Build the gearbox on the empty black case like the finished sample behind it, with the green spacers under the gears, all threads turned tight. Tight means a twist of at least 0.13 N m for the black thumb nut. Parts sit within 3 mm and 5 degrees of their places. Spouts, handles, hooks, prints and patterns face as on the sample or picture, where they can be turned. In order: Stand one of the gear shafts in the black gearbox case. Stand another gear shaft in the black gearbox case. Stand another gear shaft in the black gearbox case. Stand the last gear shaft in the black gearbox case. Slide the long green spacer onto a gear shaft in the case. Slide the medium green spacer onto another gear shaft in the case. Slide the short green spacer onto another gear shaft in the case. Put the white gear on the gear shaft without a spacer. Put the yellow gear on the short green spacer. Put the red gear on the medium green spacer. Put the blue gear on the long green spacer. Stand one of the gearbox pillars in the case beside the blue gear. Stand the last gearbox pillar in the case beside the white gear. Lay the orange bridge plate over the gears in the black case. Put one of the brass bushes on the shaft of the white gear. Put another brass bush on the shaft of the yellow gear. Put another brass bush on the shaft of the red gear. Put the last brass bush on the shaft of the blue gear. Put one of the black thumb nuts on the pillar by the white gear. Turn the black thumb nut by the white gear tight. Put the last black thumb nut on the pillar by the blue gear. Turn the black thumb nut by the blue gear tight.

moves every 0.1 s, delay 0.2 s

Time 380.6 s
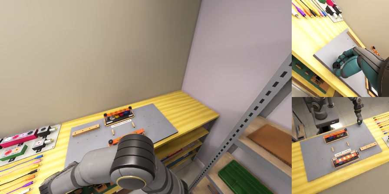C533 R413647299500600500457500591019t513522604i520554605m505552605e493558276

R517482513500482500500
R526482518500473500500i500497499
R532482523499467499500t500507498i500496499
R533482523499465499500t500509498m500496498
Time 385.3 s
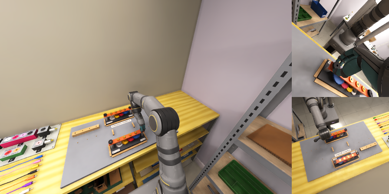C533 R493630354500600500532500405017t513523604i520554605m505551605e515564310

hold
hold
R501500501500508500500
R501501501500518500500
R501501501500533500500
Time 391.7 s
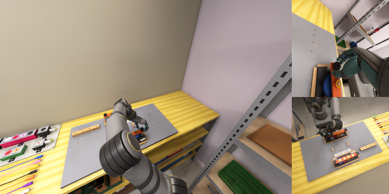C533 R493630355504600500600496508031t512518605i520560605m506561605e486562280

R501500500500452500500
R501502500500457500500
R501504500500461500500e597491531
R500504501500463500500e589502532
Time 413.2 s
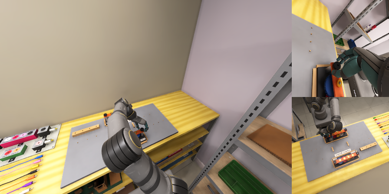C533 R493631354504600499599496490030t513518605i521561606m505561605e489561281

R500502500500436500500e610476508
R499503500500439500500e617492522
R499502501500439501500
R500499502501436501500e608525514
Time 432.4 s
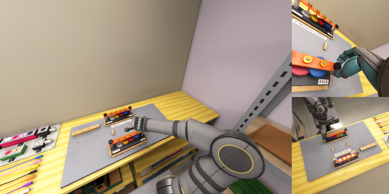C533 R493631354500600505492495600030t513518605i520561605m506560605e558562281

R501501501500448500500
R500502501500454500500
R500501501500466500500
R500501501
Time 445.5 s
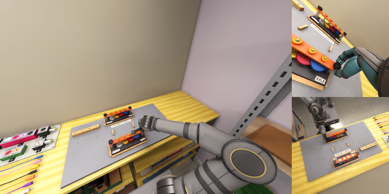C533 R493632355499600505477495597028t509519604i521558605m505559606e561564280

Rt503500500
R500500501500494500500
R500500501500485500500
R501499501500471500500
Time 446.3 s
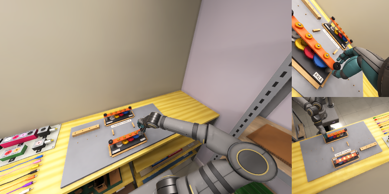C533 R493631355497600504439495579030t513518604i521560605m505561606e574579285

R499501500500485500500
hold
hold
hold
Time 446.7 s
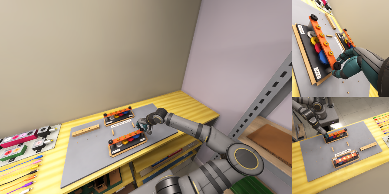C533 R493632354495600503421494561030t513518604i521560605m505561606e578588290

Rt500502500i499497500m500496499
Rt500504500i499496500m500494499
Ri500496500
Rt500504500i500496500m500495500
Ri500496500m500496500
Rt500499500i500500501m500501500
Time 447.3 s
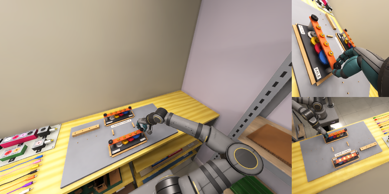C533 R493632355496600503421494561022t513522604i520556605m505555605e578588290

Rt501509498i499496499m500496498
Rt502519494i499492497m499492496
R500500501500501500500t502524492i498489496m499489496
R500500501500508500500t503523491
R500500501500516500500t503523491i498488496m500488495
R500499501500525500500t504526489i498486495m500486494
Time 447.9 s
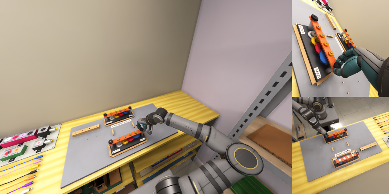C533 R493632354496600503423495563017t512525604i520554605m505554605e578587289

R500500501500530500500t505529487i498485494m500484493e477459480
R500500501500533500500t507530486
R499500500500533500500t507528488i498486495m499486494
R499499500500530500500t508523491i498489496m498489495
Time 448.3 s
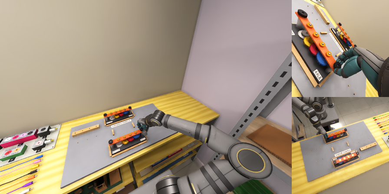C533 R493632355497600504442495582016t509525603i520553605m506553605e571574283

R499499500500525500500t510523491
R499499500500516500500t512520493i498491497
R500500501t511519494i498492498m499489496
Rt512518494i498493498m499490496
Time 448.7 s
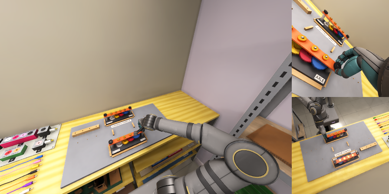C533 R493632354499600505472495596015t507526603i521552604m505554605e561564279

Rt511517494
R501500501500501500500t511516495
Ri498493498m500491496
Rm500490496
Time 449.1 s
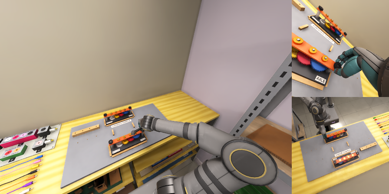C533 R493632354499600505476495597016t510525604i521552605m504554605e560564279

Rt508518494
R500500501500503500500
R500500501500506500500t508519493i497491497m500489495
R500500501500509500500t508520493
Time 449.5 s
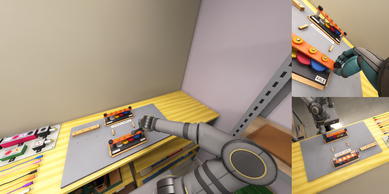C533 R493632354499600505478495597016t512525604i521553605m505554605e560564279

R500500501500511500500
R500500501500511500500t509521492m500488495
R501500501500509500500
Rt503520492
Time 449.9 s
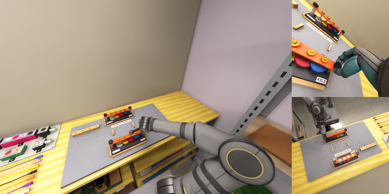C533 R493632354500600505487495599015t516525604i520552605m505554605e556561279

Rt498517493m499488494
Rt495514495m499488494
Rt494513495
hold
Rt495509497i500496499m499492497
Rt499503499i500499499m500498499
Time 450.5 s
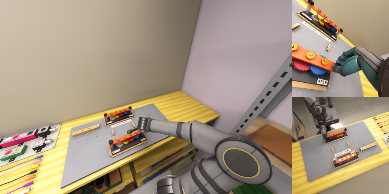C533 R493632355500600506492494600013t521528603i520551604m505554605e555560279

Rt501500500i500501500m500501500
Rt500499500i499502500m500501500
Rt500499500i499502500m500502500
Rt499498500i499502500m500502500
Rt497493500i500506500m500506500
Rt493490501i501508500
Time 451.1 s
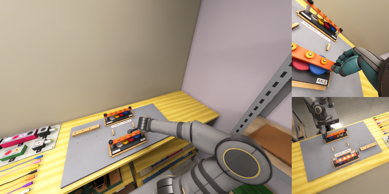C533 R493632355500600506492494600017t522526603i519554605m505556605e555560279

Rt490489501i501507500
Rt493495501m500502500
Ri500501500
hold
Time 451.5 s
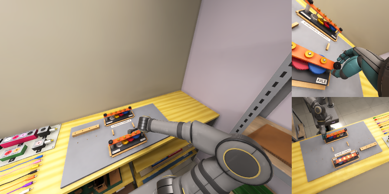C533 R493632354500600505492495600034t513516604i520562605m505562605e555560279

Rt500501500
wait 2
Rt500502500i500498500m500499500
Rt500506499m500497499
R500499501t500501500m500499500
Rt500507499i500498500m500497499
R500499501500498500500t501513497i500495499m500494498
R500500500500489500500t500498501i500500501m500501501
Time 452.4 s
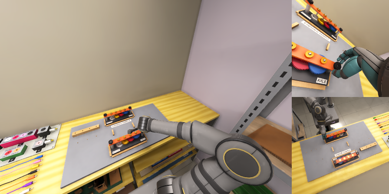C533 R493632355500600505492495600029t513520604i520560605m505560605e555560279

R500499500499478500500i500502501
R500499501499462500500t499492502
R500500501499453500500t499496500m500501500
R500501501500454501500t500499500
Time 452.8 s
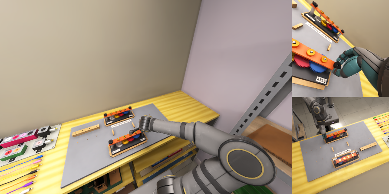C533 R493631354499600505470495595029t513519605i520560606m505561605e563566280

R500502501500463501500
R500502501500477500500
hold
R500500500
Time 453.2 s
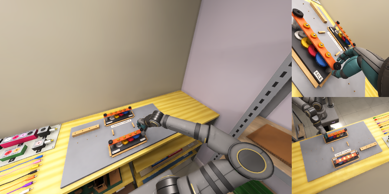C533 R493632354496600503431495572031t513518605i520561606m505560605e576582287

hold
hold
Rt500505500i500496500m500497500
Rt500507500i500494500m500495500
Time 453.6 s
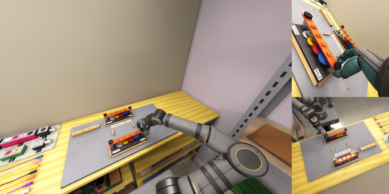C533 R493632354496600503429495570030t513518605i520561606m505560605e576583287

Ri500494500
Rt500505500i500494500m500495500
Rt500502499i500498499m500499500
Rt501515495i499492497m500494497
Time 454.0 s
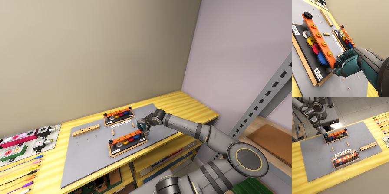C533 R493632354496600503429495570020t513523605i520555606m505556605e576583287

R500500501500502500500t503526490i498488496m499489495
R500500501500508500500t503528488i498486495m499487494
R499499501501516500500t503529487i498485495m499486494
R500499501501524500500
R500499501500529500500t502527488i498487495m500487494
R500500502500531500500t503525489i498489495
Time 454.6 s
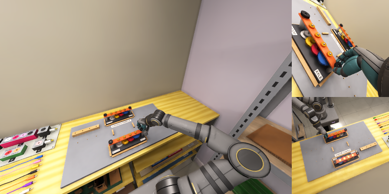C533 R493632354497600504440495580015t512526604i521552605m504555605e572577284

R500500502500531500500t504522491i498490496m500488495
R501499502501528500500t506519492i497492497m500489495
R501499502501524500500t507518494i497493498m500490496
R501499502501516500500t508517494i497493498
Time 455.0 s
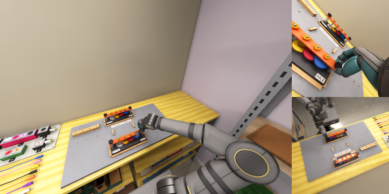C533 R493632354499600505471495596015t508526604i521552604m505556605e561564279

Rt509517494m500491497
hold
Rt510518494
Rt510519493i498491497m499490496
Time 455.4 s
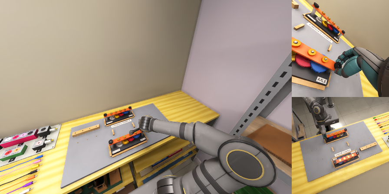C533 R493632354499600506485494599016t508526604i520553605m505555605e556561278

Rt507514496i499494498m499493497
Rt502504499i500498499m500498499
R501499501499501500500t499499500i500501500m501501500
Rt500499500i500502500m501502500
Rt500498500i499502500m500502500
Ri499502500m500502500
Rt501493500i499506500m500506500
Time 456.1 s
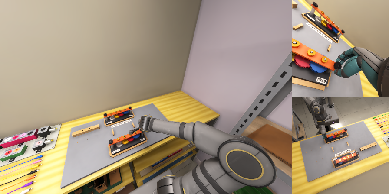C533 R493632354499600505485495599020t508524604i521555605m506557605e556561278

Rt503490500i500511500m500509500
Ri500509500m500506500
Rt503495500i500505500
hold
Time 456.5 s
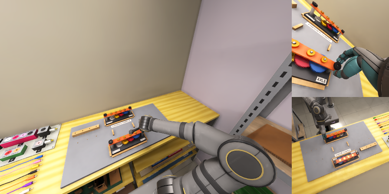C533 R493632354499600505486495599035t510516604i520563605m506564605e556561278

hold
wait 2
R500498501
R500492501499500500500
R501484500497500500500
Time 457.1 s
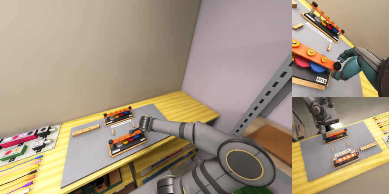C533 R493631354499600505486495599040t512513604i520566605m506565605e556561278

R505476498496502499500
R511472495496504499500
R518471491497507500500
R525473487498510500500
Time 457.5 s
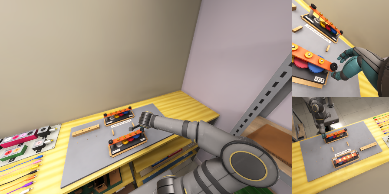C533 R495625353500600501487499599040t512513604i520566605m506565605e560563278

R530473484499512500500
R531475483500513500500
R527479486500511500500
R520484490500508499500
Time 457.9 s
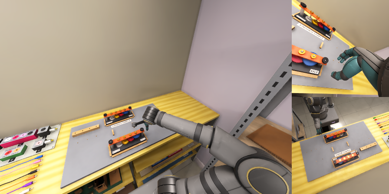C533 R505614348499600500502500600040t512513604i520566605m506565605e566568271

R511491495
hold
R501499500499501500500
hold
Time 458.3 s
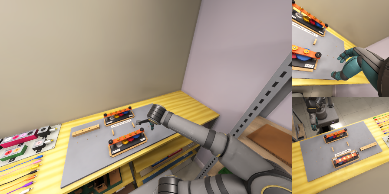C533 R509611345500600500507500600040t512513604i520566605m506565605e568571267

hold
R499500501500500500500
hold
hold
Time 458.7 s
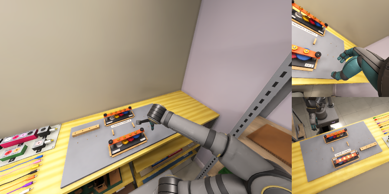C533 R509611345500600500508500600040t512513604i520566605m506565605e568570267

R500500501
hold
hold
hold
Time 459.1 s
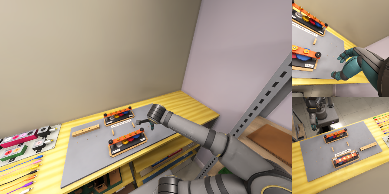C533 R509611345500600500508500600040t512513604i520566605m506565605e568570267

hold
hold
hold
hold
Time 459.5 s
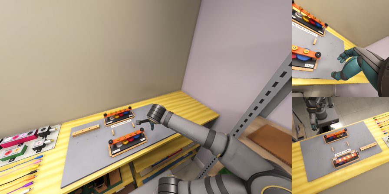C533 R509611345500600500508500600040t512513604i520566605m506565605e568570267

done
